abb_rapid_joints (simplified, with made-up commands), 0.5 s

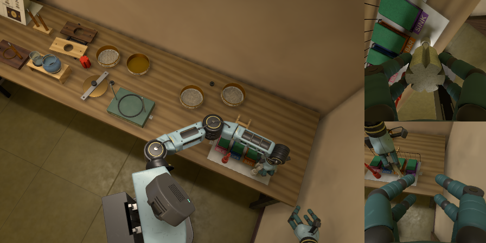R joints 107 54 -100 89 -51 47 -127, 603 -141 1115, 40 71 -58, 87 -49 0, 30, tips 18 -23 131, 19 23 131, -19 23 131, -19 -23 131. L joints 85 19 -80 63 -98 97 -54, 575 107 956, -2 1 -100, -14 -99 0, 38, tips 20 27 130, 19 -28 130, -19 -27 131, -19 28 130. Torso joints 678. Base. Camera 64 -84 2283, 13 36 -93, 97 -24 4
T_ROB_R: MoveAbsJ [107.3,54.3,-99.8,89.0,-50.7,47.0,-127.2], v10, fine, tool0;
T_ROB_R: g_MoveTo 29.7;
T_ROB_R: Set_thumb [18.5,-23.1,131.2];
T_ROB_R: Set_index [18.6,22.9,131.0];
T_ROB_R: Set_middle [-18.6,22.8,130.8];
T_ROB_R: Set_ring [-18.6,-23.2,131.2];
T_ROB_L: MoveAbsJ [85.5,18.6,-79.7,63.5,-97.6,96.7,-54.2], v10, fine, tool0;
T_ROB_L: g_MoveTo 38.3;
T_ROB_L: Set_thumb [19.9,26.9,129.5];
T_ROB_L: Set_index [18.6,-27.6,130.5];
T_ROB_L: Set_middle [-18.6,-26.5,130.6];
T_ROB_L: Set_ring [-18.6,27.7,130.3];
Set_torso [678.3];
Set_base [0.0,0.0,0.0];

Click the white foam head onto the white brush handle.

T_ROB_R: g_MoveTo 30.3;
T_ROB_R: Set_thumb [18.5,-23.2,131.2];
T_ROB_R: Set_index [18.6,23.5,130.9];
T_ROB_R: Set_middle [-18.6,22.9,130.8];
T_ROB_R: Set_ring [-18.6,-24.2,131.2];
T_ROB_L: MoveAbsJ [85.4,18.6,-79.7,63.5,-97.6,96.6,-54.1], v10, fine, tool0;
T_ROB_L: g_MoveTo 53.3;
T_ROB_L: Set_thumb [18.7,33.2,130.8];
T_ROB_L: Set_index [18.6,-36.3,131.4];
T_ROB_L: Set_middle [-18.6,-37.8,131.5];
T_ROB_L: Set_ring [-18.6,33.4,131.4];
Set_base [0.1,0.0,0.0];
